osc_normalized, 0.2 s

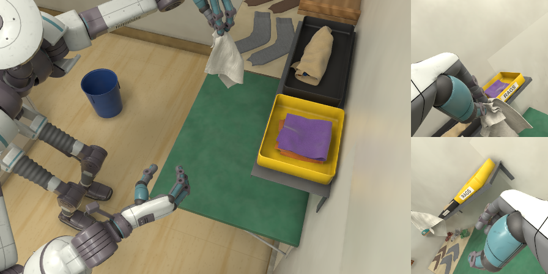R 708 -153 1101, -16 97 -17, 99 16 1, 49, tips 21 23 153, 30 93 155, 5 93 154. L 748 197 1321, 44 -23 -87, -77 40 -50, 0, tips 20 -45 154, 31 -63 155, 6 -62 155. Base. Camera 962 -535 1918, -19 53 -83, 95 32 -1

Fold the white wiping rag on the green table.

[0.000, 0.000, 0.000, 0.000, 0.000, 0.000, 0.18, 0.000, 0.000, 0.000, 0.000, 0.000, 0.000, 0.000, 0.000, 0.000, -0.009, 0.015, 0.113, 0.007, -0.008, -0.011, 1.00, 0.000, 0.000, 0.000, 0.000, 0.000, 0.000, 0.000, 0.000, 0.000, 0.000, 0.000, 0.000]
